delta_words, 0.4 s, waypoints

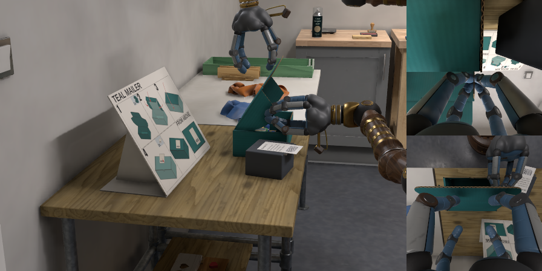R 167 327 1828, 15 99 -3, -83 11 -54, 94, tips 0 -57 179, 57 0 179, 0 57 179, -57 0 179. L 197 464 1714, -97 5 23, -13 70 -70, 2, tips 0 11 178, 11 -1 177, 1 -11 178, -10 0 177. Base. Camera 600, 0 29 96, 100 2 0

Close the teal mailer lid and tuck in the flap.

R right 30 down 24 near 4 tipleft 1 close 1i500500500m500501500r500500500 L right 1 away 1 tipaway 0 close 2t501478485i471510478m497532476r529494478 B500500500
